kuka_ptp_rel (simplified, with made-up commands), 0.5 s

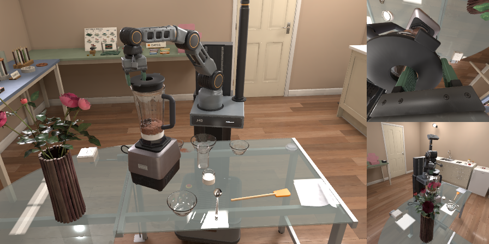R joints 33 31 54 0 95 -63, 500 -282 530, 0 0 -100, 51 -86 0, 54. Torso joints 587. Base. Camera 1635 140 927, -88 -17 -45, -18 98 -3

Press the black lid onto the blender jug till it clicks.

GRIP(44.3)
